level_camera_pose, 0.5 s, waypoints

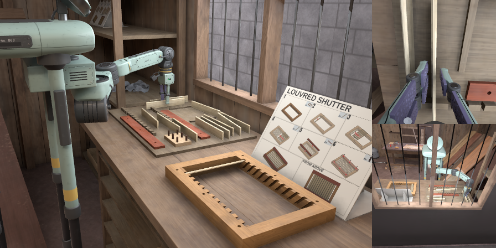R -103 489 1848, 0 100 0, 50 0 -86, 20. Base. Camera 541, 0 32 95, 100 -1 0
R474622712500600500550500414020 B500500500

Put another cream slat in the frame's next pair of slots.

R474622712500600500550500413000
